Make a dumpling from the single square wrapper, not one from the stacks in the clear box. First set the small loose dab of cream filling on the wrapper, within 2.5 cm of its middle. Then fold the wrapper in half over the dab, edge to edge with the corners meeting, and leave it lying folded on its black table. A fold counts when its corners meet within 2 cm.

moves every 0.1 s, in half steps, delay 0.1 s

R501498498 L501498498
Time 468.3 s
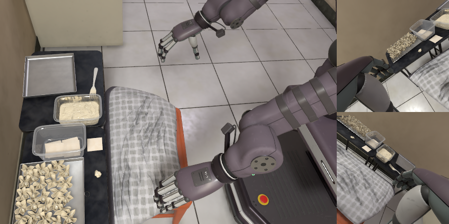C552 R534671446500600500402500481114t515476637i521609641m504609641r487610636l472611618e626552447 L532668315500600500598500519114t515524637i521391641m504391641r487390636l472389618e630558338

Rm500498500
Ri498500500m500476498r500488501l500497502
Ri496500500m501444479r501451491l498472508
Ri495500500m502435453r502430464l501433494
Ri496500500m502459448r503444438l505427459
Rm502485466r502475453l506460441
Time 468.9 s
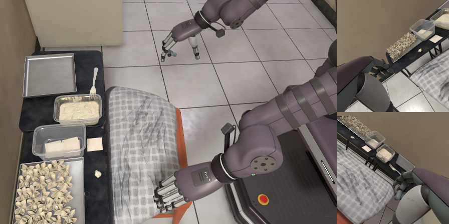C552 R533671446500600500402500481089t515475637i517609641m505550616r489556623l471573625e626553447 L532668315500600500598500519114t515524637i521391641m504391641r487390636l472389618e630558338

Rr502495480l504491459
Rm500499495r501500492l502502483
Rr500501494l501500494
R503502500 L503504500
R503516500e498518499 L503518500e497520500
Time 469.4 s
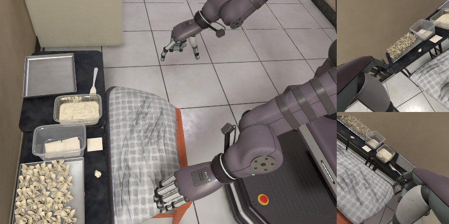C552 R533671446500600500402500481082t515475637i515609641m506535580r491532571l478531564e626553447 L532668315500600500598500519114t515524637i521391641m504391641r487390636l472389618e630558338

R503536500e497536498 L503536500e497538500
R501554498e494552495 L503556500e496554499
R501564498e491558496 L501562498e494560501
R501560498e492558497 L501562498e494560501
R503556500e496558499 L500556500e497558500
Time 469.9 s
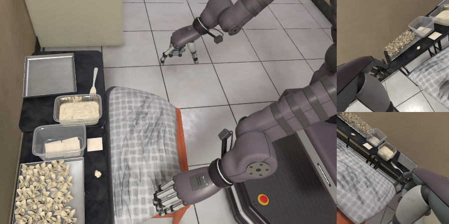C552 R534680446500600500402500481082t515475637i515609641m506535580r491532570l478531563e625561447 L533677315500600500598500519114t515524637i521391641m504391641r487390636l472389618e629567339

R501548498e502556501 L500550500e501554498
R503538500e509552504 L502538501e507550498
Re509534504
hold
R501500498 L501500498
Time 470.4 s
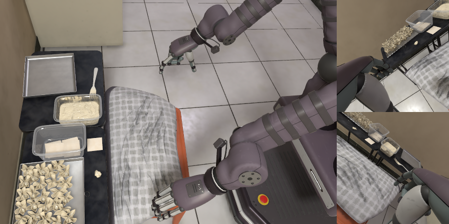C552 R534688446500600500402500481082t515475637i515609641m506535580r491532570l478531563e626569447 L532685315500600500598500519114t515524637i521391641m504391641r487390636l472389618e629575339

hold
hold
hold
R491500479504492505500t500502501i500498500
R480502453507484510500t500511502i500488500
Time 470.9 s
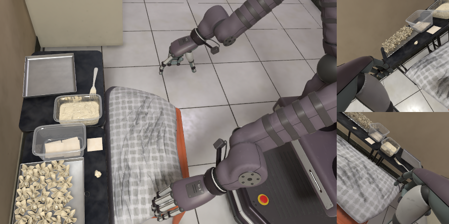C552 R534688446500600500402500481082t515475637i515609641m506535580r491532570l478531563e626570447 L532685315500600500598500519114t515524637i521391641m504391641r487390636l472389618e630576338

R465506422511472515500i500488500
R455508405513466519500t500514501i500488500
R451508395516462522500t500513500i500488500
R448508388515460523500t500512500i500488500
R448510385517460525500t500511500i500488500
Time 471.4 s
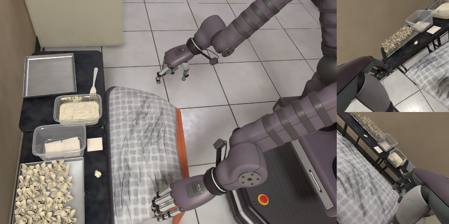C552 R527690432490599506407493465055t515494640i515592641m506535580r491532570l478531563e620571437 L532685315500600500598500519114t515524637i521391641m504391641r487390636l472389618e630576338

R447510387517458525500t500512500i500488500e455522410
R448512385517458525500t500511500i500488500e456526411
R448510388517458525500t500508500i500495500e460530416
R448510385517458525500i500495500
R448512388515458523500t500498500i500499500
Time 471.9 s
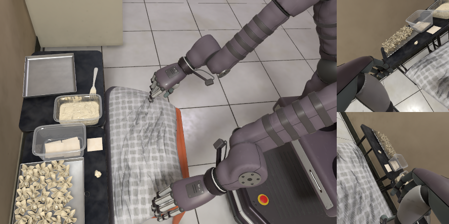C552 R515692410472595511423484439028t515511640i515573641m506535580r491532570l478531563e611575420 L532685315500600500598500519114t515524637i521391641m504391641r487390636l472389618e630576339

R448512388515458523500t500503499i501487497m500500498r500500498l500501498
R448512388514460525500t499500500i500498500m500499500r500499500l500500499
R448512388516458526500t500501500i500499500m500500501
R448512388516458526500t500501500i499505501m500500501r500500501l500500501
R447512389517458525500
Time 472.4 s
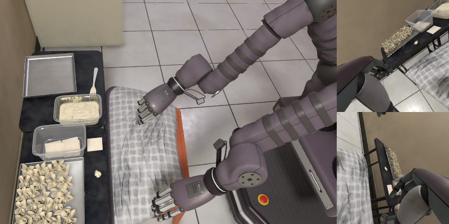C552 R502695386452587510449482416024t515512640i515568640m506535580r491532570l478531562e603584404 L532685315500600500598500519114t515524637i521391641m504391641r487390636l472389618e630576339

R447512389515458523500t500501500
R446512391515460523500e468560449
R446514391515458523500
R448514392517458525500
R446514394514458525500
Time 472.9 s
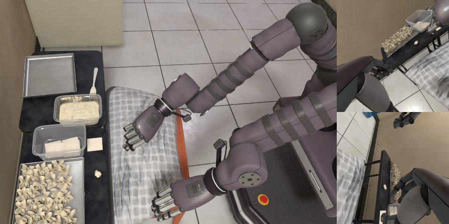C552 R491697364437577504477486404024t515514639i515570640m506535580r491532570l478532563e597595395 L532685315500600500598500519114t515524637i521391641m504391641r487390636l472389618e630576338

R444518407515460523500
R442524423513462522500
R440532446513464522500
R439536465512466521500
R444538481510470517500
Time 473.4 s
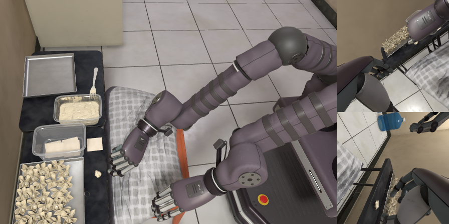C552 R480700347427568494503494400024t515514639i515570640m506535580r491532570l478532563e591607392 L532685315500600500598500519114t515524637i521391641m504391641r487390636l472389618e630576338

R453534490508476513500
R469522495506484509500
R484510498
hold
hold
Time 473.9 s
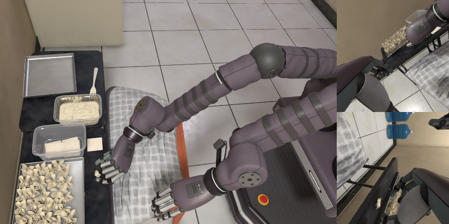C552 R471706344423562486518500402024t515514639i515570640m506535580r491532570l478532563e584621393 L532685315500600500598500519114t515524637i521391641m504391641r487390636l472389618e630576338

hold
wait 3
R504496501
hold
hold
hold
